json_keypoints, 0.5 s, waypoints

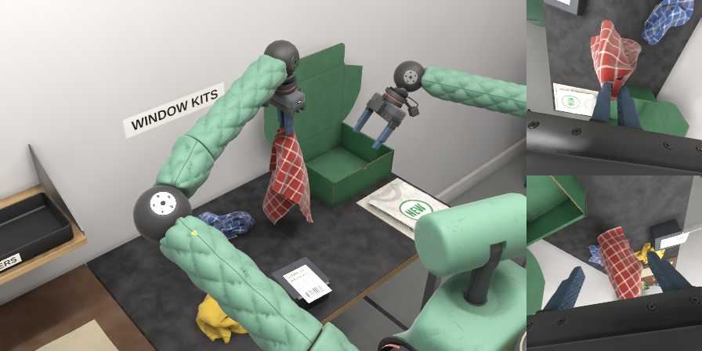R 658 -353 295, 14 58 -80, -97 23 -1, 90. L 718 -93 401, 0 -9 -100, 100 1 0, 11. Base. Camera -289 776 1223, 63 -50 -59, -62 -78 -2
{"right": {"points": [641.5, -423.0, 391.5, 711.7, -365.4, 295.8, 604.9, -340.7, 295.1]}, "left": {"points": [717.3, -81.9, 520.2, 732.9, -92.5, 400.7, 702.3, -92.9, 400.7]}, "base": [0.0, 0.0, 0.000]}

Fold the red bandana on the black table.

{"right": {"points": [634.2, -441.0, 395.6, 705.6, -379.6, 303.4, 599.7, -353.3, 303.4]}, "left": {"points": [718.9, -76.2, 546.3, 732.5, -86.6, 426.8, 707.1, -87.0, 426.6]}, "base": [0.4, 0.4, 0.000]}
